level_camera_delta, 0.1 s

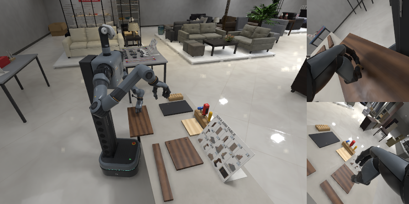R 38 544 883, 1 100 1, 86 -1 51, 41, tips 17 18 123, 26 76 124, 6 75 124, -15 76 121. L -179 1037 1346, -1 100 -1, 10 1 100, 0, tips 17 -36 108, 25 -54 109, 6 -44 68, -13 -41 61. Base. Camera 1799, -1 56 83, 100 1 0

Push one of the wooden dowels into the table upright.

R500500500500500500501t500500500i500500500r500500500 L502502499500500500501t501497499i500502499m500500499r500500500 B500500500
